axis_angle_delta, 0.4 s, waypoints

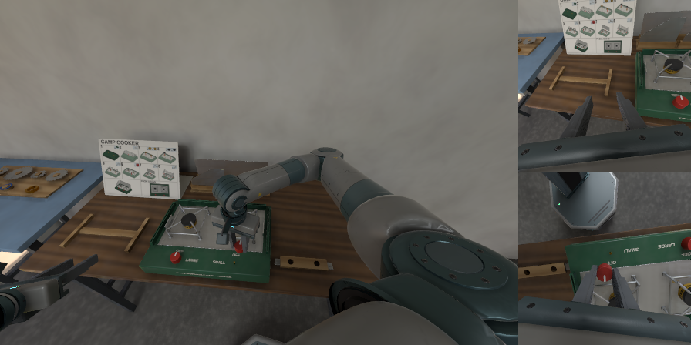R 409 -141 150, 1 -1 -100, 78 63 0, 32. L 580 276 194, 72 -26 -65, -34 -94 0, 52. Base. Head -32 40. Camera 127 -44 717, 65 -40 -65, -52 -85 0

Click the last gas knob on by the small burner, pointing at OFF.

right position: -1.0 3.3 -2.9; rotation: -0.01 0.01 1.00 5.5; gripper: 0.0
left position: 0.0 0.0 0.0; rotation: -0.91 -0.11 -0.41 0.1
base: 0.0 0.0 0.0
